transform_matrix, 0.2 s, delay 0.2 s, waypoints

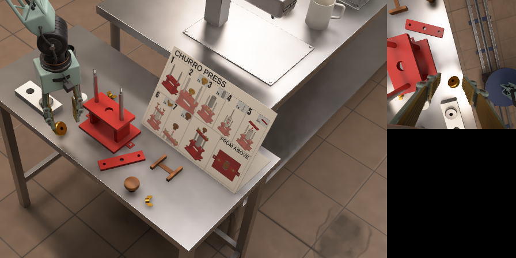R 553 -462 99, 1 0 -100, -91 40 -1, 68. Camera -234 -1518 1514, 55 38 -75, 64 -77 8
matrix: -0.404 -0.915 0.006 0.553 -0.915 0.404 -0.001 -0.462 -0.001 -0.006 -1.000 0.099; gripper: 0.068

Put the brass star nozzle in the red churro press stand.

matrix: -0.111 -0.994 -0.002 0.551 -0.994 0.111 0.004 -0.456 -0.004 0.002 -1.000 0.099
